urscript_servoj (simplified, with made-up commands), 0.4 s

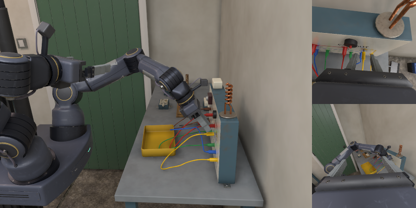R joints -7 -17 -28 109 56 87 86, 329 -204 486, 32 94 -13, 94 -33 -12, 110. L joints 9 65 60 77 81 -69 64, 663 36 190, 57 0 -82, 0 -100 0, 39. Torso joints 542. Base. Camera 586 -862 625, -11 93 -36, 99 10 -5
right: servoj([-0.1183, -0.2959, -0.4883, 1.9101, 0.9782, 1.5166, 1.5052])
right: rq_move(0)
left: servoj([0.1616, 1.1294, 1.0455, 1.3356, 1.4146, -1.1957, 1.1088])
left: rq_move(165)
set_torso([0.542])
set_base([0.000, 0.000, 0.0000])

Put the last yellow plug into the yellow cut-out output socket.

right: servoj([-0.1184, -0.2951, -0.4883, 1.9095, 0.9785, 1.5163, 1.5055])
left: servoj([0.1623, 1.0967, 1.0600, 1.3626, 1.4376, -1.2177, 1.1152])
left: rq_move(159)
